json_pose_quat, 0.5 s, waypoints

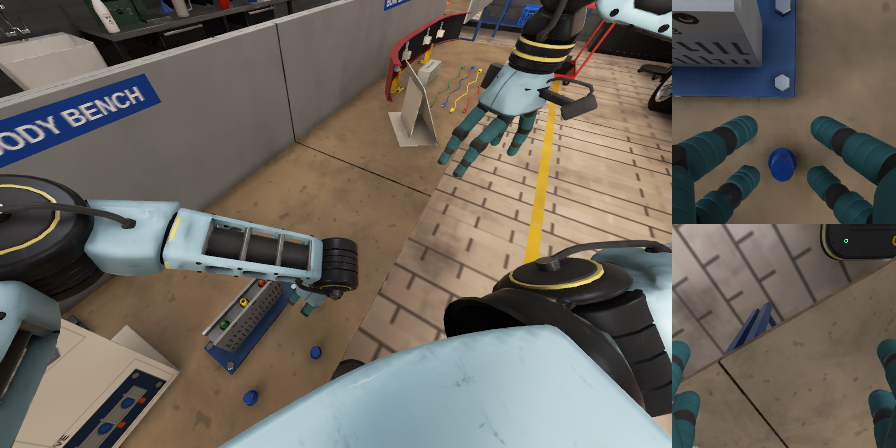R 314 -421 328, 0 0 -100, 0 100 0, 112, tips 19 -66 131, 19 66 131, -19 66 131, -19 -66 131. L 322 -67 60, 30 17 -94, 51 -86 0, 32, tips 19 24 131, 19 -24 131, -19 -24 131, -19 24 131. Base. Camera 119 -36 569, 55 -27 -79, -45 -90 0
{"right": {"position": [0.314, -0.421, 0.328], "rotation": [0.001, 0.000, -1.000, -0.001], "gripper": 0.112, "thumb": [0.019, -0.066, 0.131], "index": [0.019, 0.066, 0.131], "middle": [-0.019, 0.066, 0.131], "ring": [-0.019, -0.066, 0.131]}, "left": {"position": [0.322, -0.067, 0.060], "rotation": [0.045, -0.951, -0.258, -0.168], "gripper": 0.032, "thumb": [0.019, 0.024, 0.131], "index": [0.019, -0.024, 0.131], "middle": [-0.019, -0.024, 0.131], "ring": [-0.019, 0.024, 0.131]}, "base": [0.000, 0.000, 0.000]}

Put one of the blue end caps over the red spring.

{"left": {"position": [0.322, -0.065, 0.039], "rotation": [0.044, -0.951, -0.257, -0.168]}}
